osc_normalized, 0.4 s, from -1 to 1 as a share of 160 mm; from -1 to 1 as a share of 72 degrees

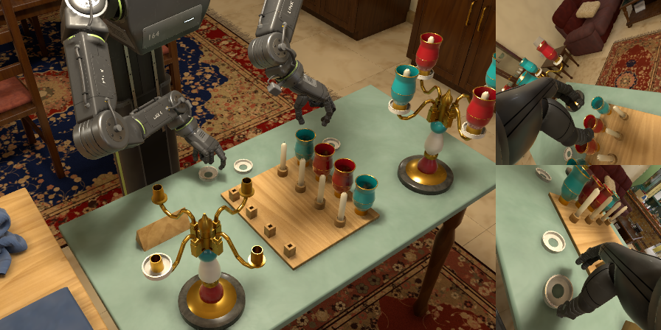R 273 -34 56, 0 0 -100, 92 40 0, 68, tips 12 -1 105, 20 79 105, 5 79 105, -8 34 56, -18 33 50. L 578 34 330, 3 2 -100, -70 -71 -4, 37, tips 12 -14 104, 20 -64 105, 5 -64 105, -8 -34 55, -18 -33 50. Base. Camera 1187 -771 1090, -53 52 -67, 70 71 -1

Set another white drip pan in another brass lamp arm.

[0.001, -0.003, -0.012, -0.007, -0.004, 0.000, -0.69, 0.000, 0.000, 0.000, 0.000, 0.000, 0.000, 0.000, 0.000, 0.000, 0.000, 0.000, 0.000, 0.000, 0.000, 0.000, 0.000, 0.000, 0.000, 0.000, 0.000, 0.000, 0.07, 0.000, 0.000, 0.000, 0.000, 0.000, 0.000, 0.000, 0.000, 0.000, 0.000, 0.000, 0.000, 0.000, 0.000, 0.000, 0.000, 0.000, 0.000]
